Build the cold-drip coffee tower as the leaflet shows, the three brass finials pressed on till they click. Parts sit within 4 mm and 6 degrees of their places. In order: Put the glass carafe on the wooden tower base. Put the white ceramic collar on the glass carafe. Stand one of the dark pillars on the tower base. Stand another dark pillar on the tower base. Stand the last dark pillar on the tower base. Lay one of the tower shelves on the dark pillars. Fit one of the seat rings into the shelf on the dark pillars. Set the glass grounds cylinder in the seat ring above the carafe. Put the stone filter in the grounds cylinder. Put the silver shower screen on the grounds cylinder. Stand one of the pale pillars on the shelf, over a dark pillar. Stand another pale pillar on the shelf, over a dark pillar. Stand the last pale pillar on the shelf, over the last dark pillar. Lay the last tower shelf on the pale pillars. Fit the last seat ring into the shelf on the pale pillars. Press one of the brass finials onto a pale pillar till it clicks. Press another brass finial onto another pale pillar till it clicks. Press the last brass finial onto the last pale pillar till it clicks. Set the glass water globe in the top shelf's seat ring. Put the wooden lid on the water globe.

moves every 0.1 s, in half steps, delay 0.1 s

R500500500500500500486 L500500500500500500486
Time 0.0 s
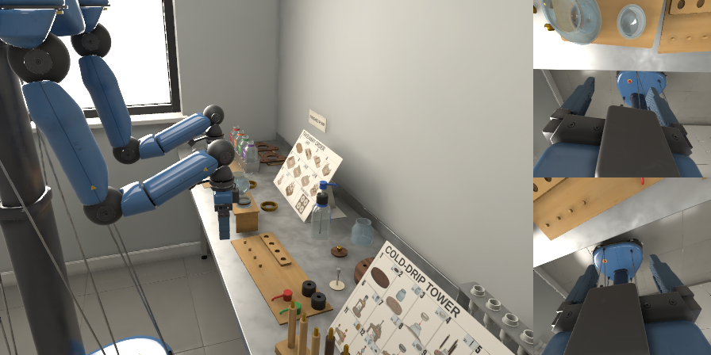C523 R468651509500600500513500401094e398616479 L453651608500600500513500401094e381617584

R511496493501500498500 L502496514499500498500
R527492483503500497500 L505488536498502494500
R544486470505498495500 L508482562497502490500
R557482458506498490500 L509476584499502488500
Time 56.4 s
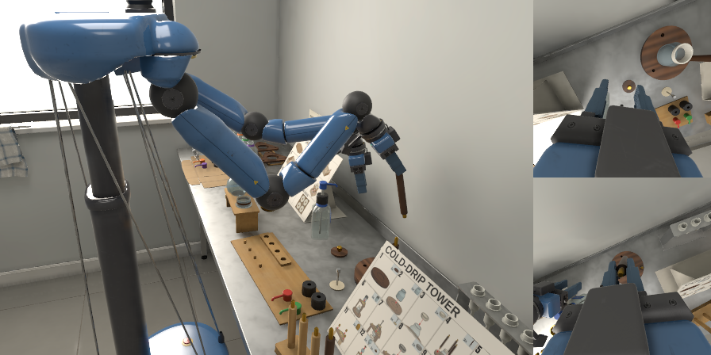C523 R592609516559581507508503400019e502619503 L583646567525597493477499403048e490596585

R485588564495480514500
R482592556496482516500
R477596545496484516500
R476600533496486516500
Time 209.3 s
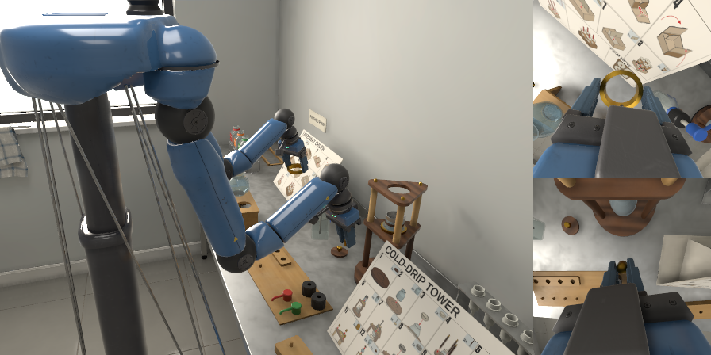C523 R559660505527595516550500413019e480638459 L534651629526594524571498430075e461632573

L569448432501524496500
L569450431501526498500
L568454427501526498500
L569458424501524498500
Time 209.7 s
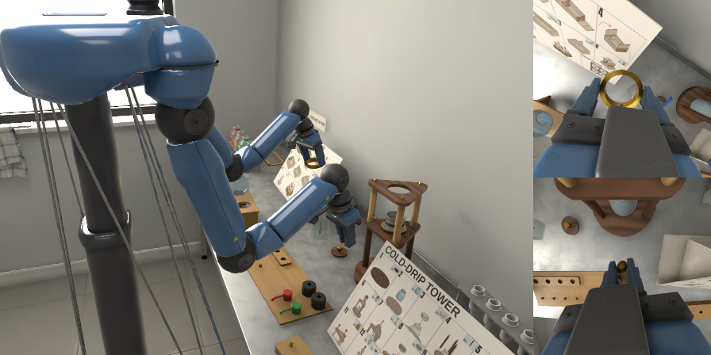C523 R559660505527595516550500413019e480638459 L550639614533592520557498418075e470628572

L567460423502524499500
L564460421500524500500
L564462419500524500500
L561464418500524500500
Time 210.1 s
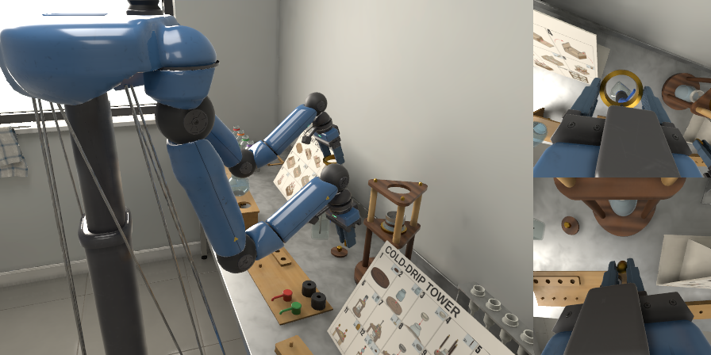C523 R559660505527595516550500413019e480638459 L565630597536592514540498408075e481622568

L558464415501524502500
L556466413501524502500
L554466412501522502500
L549466409499522502500
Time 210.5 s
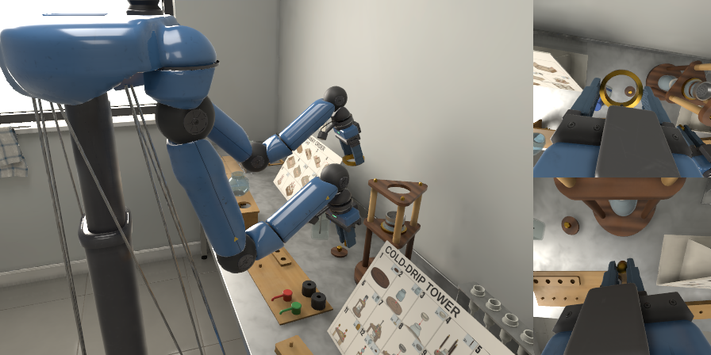C523 R559660505527595516550500413019e480638459 L578623578537593508523499403075e492614561

L546468406499522504500
L543470404499522504500
L539472403501522504500
L535474402502522506500
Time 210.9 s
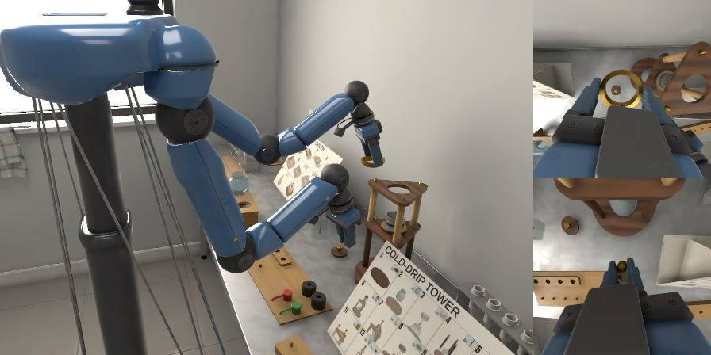C523 R559660505527595516550500413019e480638459 L589616557535594502506500400074e501604553

L530476399500522506500
L525480396500522508500
L517494398500522508500
L512508404500520508500
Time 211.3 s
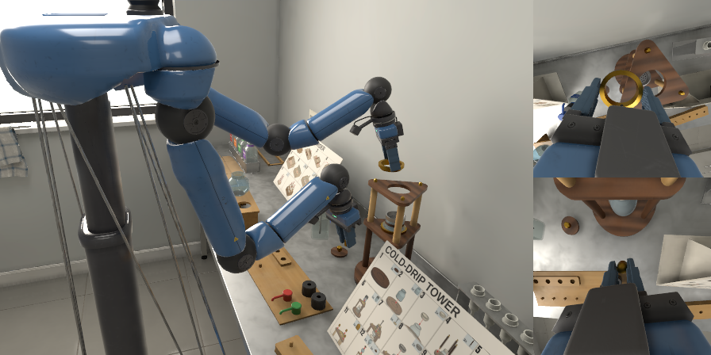C523 R559660505527595516550500413019e480638459 L596612535529596497489500401074e508593543

L505526433502514506500
L499534465501508502500
L497524490
L498506501
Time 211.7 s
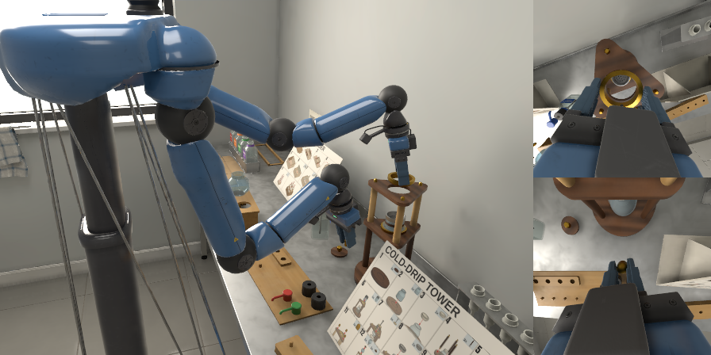C523 R559660505527595516550501413019e480638459 L597617519524597495478500403074e509588535

hold
hold
L498510501501500502500
L498522501499500502500
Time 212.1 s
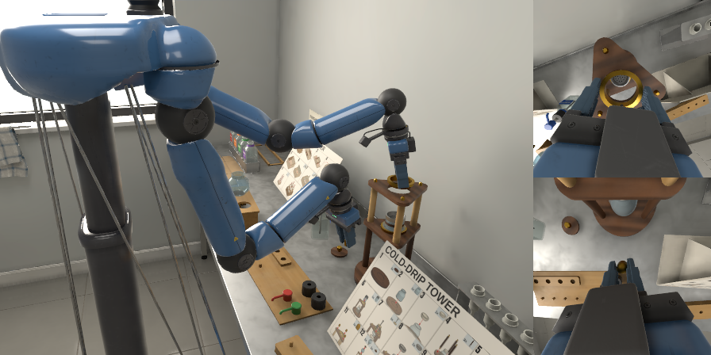C523 R559660505527595516550500413019e480638459 L597618519524597494478500403074e509589535

L498524501
L498518501
L498510501
hold
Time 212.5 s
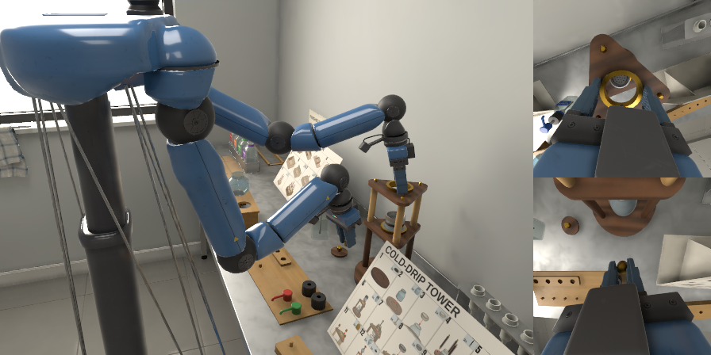C523 R559660505527595516550500413019e480638459 L597623519523597494478499403074e508590536

hold
L500502500
L500502500500500500513
hold
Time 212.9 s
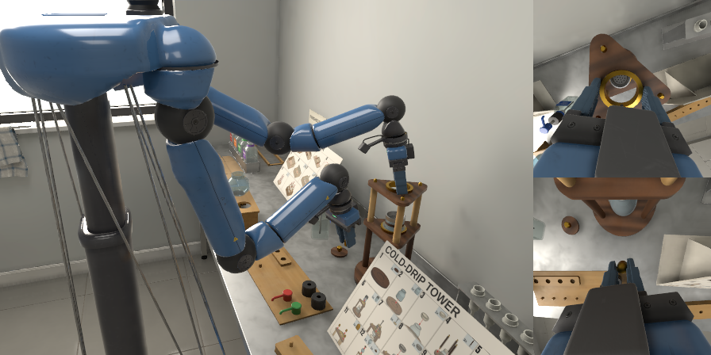C523 R559660505527595516550500413019e480638459 L597623519523597494477499403074e508590536

hold
hold
hold
hold
